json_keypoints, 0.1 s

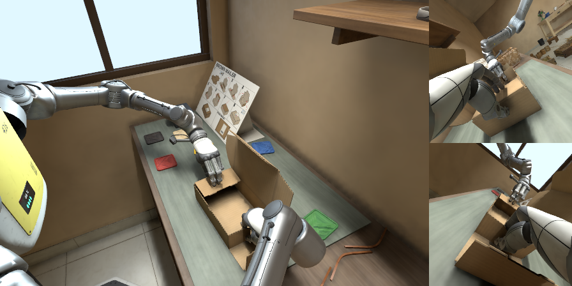R 601 -181 38, -5 28 -96, -5 96 28, 0, tips 18 48 133, 18 60 135, 7 48 67, -11 47 59. L 588 40 86, 2 -46 -89, -6 88 -46, 44, tips 13 -20 135, 25 -81 135, 7 -81 136, -11 -44 72. Base. Camera 362 -557 690, 31 76 -58, 91 -42 -6
{"right": {"points": [607.4, -214.7, 152.9, 601.8, -190.8, 35.0, 600.9, -171.6, 40.6], "thumb": [18.2, 47.7, 132.9], "index": [18.0, 59.9, 135.3], "middle": [7.0, 48.3, 67.5], "ring": [-10.9, 46.9, 59.4]}, "left": {"points": [584.9, 95.3, 191.9, 585.9, 68.3, 70.7, 589.6, 11.3, 100.5], "thumb": [13.5, -20.0, 134.7], "index": [25.3, -80.8, 135.4], "middle": [6.8, -80.5, 135.7], "ring": [-10.7, -43.6, 71.5]}, "base": [0.0, 0.0, 0.000]}

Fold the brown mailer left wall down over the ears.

{"right": {"points": [609.3, -214.7, 145.3, 601.7, -191.2, 27.5, 601.0, -172.0, 33.1], "thumb": [21.2, 77.7, 116.9], "index": [24.1, 27.2, 117.5], "middle": [7.0, 48.3, 67.9], "ring": [-10.8, 46.1, 60.3]}, "left": {"points": [585.8, 94.0, 191.0, 587.0, 66.9, 70.1, 590.5, 11.9, 98.3], "thumb": [13.5, -21.9, 133.7], "index": [25.3, -79.3, 135.4], "middle": [6.8, -78.5, 135.7], "ring": [-10.7, -43.9, 71.2]}, "base": [0.1, 0.0, 0.000]}
